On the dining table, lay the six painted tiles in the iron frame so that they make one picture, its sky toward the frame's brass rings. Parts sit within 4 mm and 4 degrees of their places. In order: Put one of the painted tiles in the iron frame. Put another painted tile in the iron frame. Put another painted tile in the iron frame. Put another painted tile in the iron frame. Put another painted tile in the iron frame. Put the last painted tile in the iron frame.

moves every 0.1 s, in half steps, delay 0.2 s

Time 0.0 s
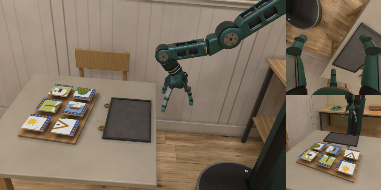C534 R545675496500600500400500507148t500416653i573542653m427542653e589592496

hold
B502500500
B508500500
B517500500
B526500501
B535500501
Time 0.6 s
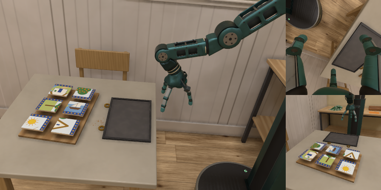C534 R543674496500600500400500507148t500416653i573542653m427542653e585592496

B542500501
B549500501
B555500501
B561500501
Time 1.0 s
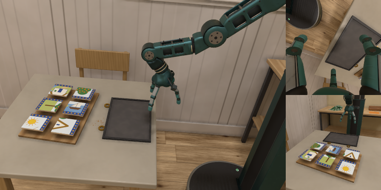C534 R526675497500600500400500507148t500416653i573542653m427542653e569592497

B566500501
B569500501
B572500501
B573500501
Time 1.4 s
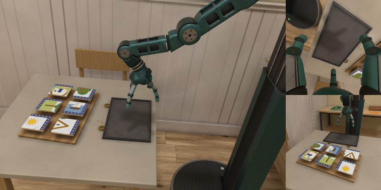C534 R499675498500600500400500506148t500416653i573542653m427542653e542592498

B574500502
B573500502
B572500502
B569500501
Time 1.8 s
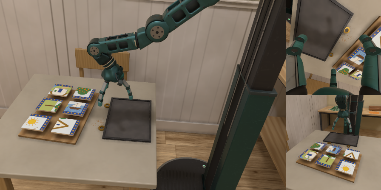C534 R468675500500600500400500506148t500416653i573542653m427542653e511592500

B565500501
B561500501
B555500501
B548500501
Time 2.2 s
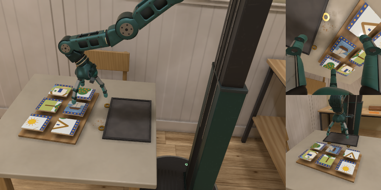C534 R440675501500600500400500506148t500416653i573542653m427542653e484592501

B541500501
B533500501
B525500500
B517500500
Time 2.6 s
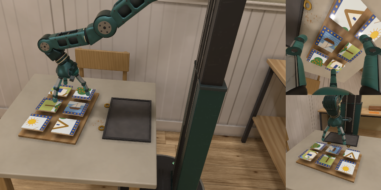C534 R422675502500600500400500505148t500416653i573542653m427542653e466592502

hold
hold
hold
hold
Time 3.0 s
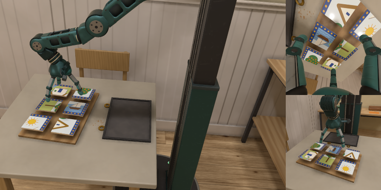C534 R418675502500600500400500505148t500416653i573542653m427542653e462592502

hold
hold
hold
R500508500e500508500
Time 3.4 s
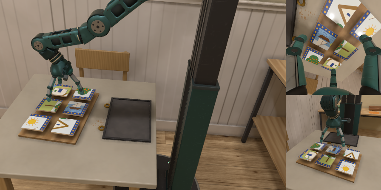C534 R419675502500600500400500505148t500416653i573542653m427542653e462592502

R502520500e500520500
R502530500e500532500
R500528500e500532500
R498518500e500520500
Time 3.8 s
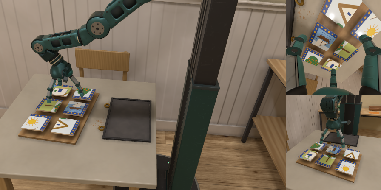C534 R419679502500600500400500505148t500416653i573542653m427542653e462595502

hold
hold
hold
hold
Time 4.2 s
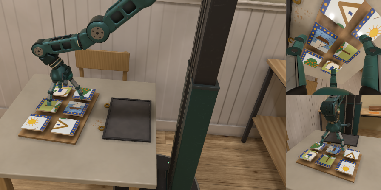C534 R419681502500600500400500505148t500416653i573542653m427542653e462598502

R490498500501500506500t500502500i499499500m501499500
R479494502500500512500t500507500i494497500m506497500
R470494507500494520500t500512500i490494500m510494500
R469496517500486522500t500511500i490494500m510494500
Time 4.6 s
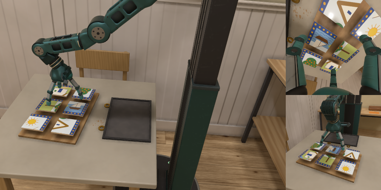C534 R416680502494600500400494505143t500420653i569540653m431540653e463599502

R491508539503470515500t500507502i490494503m510494503
R515520562507454505500t500495500i500500499m500500499
R541532578509438495500t500498499i500500499m500500499
R553536589508430489500t500500498
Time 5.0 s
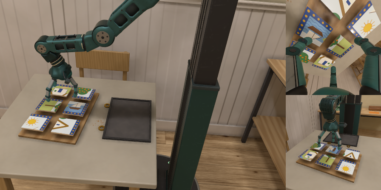C534 R414682510485599500402486485124t500428654i560535654m440535654e468604504

R560540594509428485500t500504499
R558540594507428485500t500514501i483490501m517490501
R553536580506436487500t500502500i500500501m500500501
R543532567504448491500t500499500i502501500m498501500
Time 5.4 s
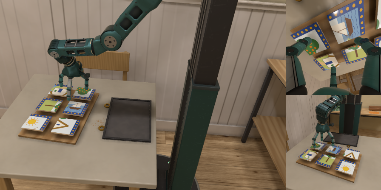C534 R426690528495600499421495438121t500430653i559534653m441534653e477610509

R527524541503466494500
R513516521503484496500
R503510507502494498500
R500506502
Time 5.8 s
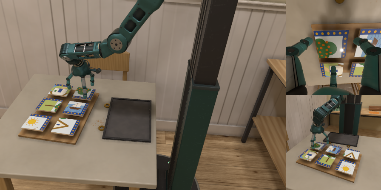C534 R432695538500600500440500420123t500430653i560535653m440535653e481612511

R500504500
R500504498
hold
hold
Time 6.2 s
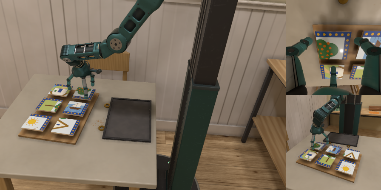C534 R432696538500600500441500419124t500430653i561535653m439535653e481612511

hold
R508502499
R514504499
R514512500
R506518501
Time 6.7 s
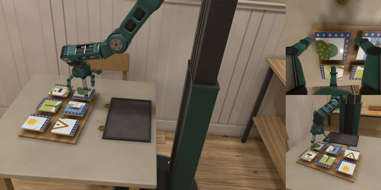C534 R434697538500600500441500419124t500430653i561535653m439535653e483613511

R502520500
R500516498
R498510500
R500506500t500504500i498499500m502499500
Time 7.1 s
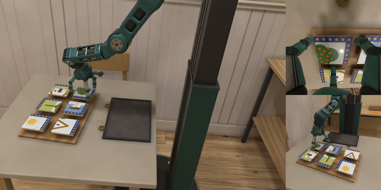C534 R435700538500600500441500419124t500430653i561535653m439535653e481612511

Rt500510500i493496500m507496500
R502502500t500512500i490494500m510494500
R500502500t500502500i497498500m503498500
Rt500505501i492495501m506496501
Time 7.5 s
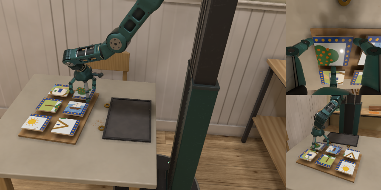C534 R435701538500600500441500419113t500436652i557533653m445532653e481612511

Rt500511501i484491501m512493501
Rt500513501i483490501m514492501
Rt500517499i480488499m516491499
hold
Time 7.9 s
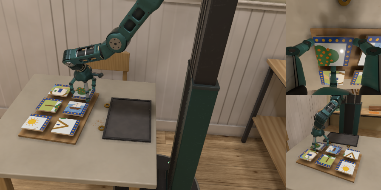C534 R434701538500600500441500419108t500437653i556532653m449530653e480612511

R500498500
R500486500m514492499
R502474498500502502500
R507472495500504502500
R515476486501508504500
R536478468502520511500
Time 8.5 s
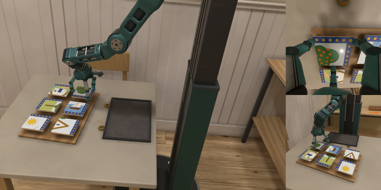C534 R435698538500600500440500420108t500437652i556532653m449529653e484614511

R562478446503534519500
R588478428501546527500
R602480417497552530500
R609484412489558528500
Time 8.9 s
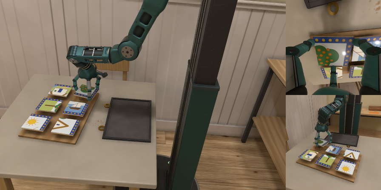C534 R443693530490599503427495431108t500437652i556532653m449529653e504622505

R605494413481562525500
R593512411475568514500i481487500
R582530407469574501500i481487500
R567542400468578484500i481487500
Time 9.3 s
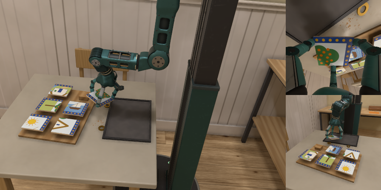C534 R465691512472596503409475469108t500437652i556532653m449529653e532623502

R557548394470580474500i481487500
R545542396477576469500i481487500
R537530407486564473500i481487500
R524518435493542481500i481487500
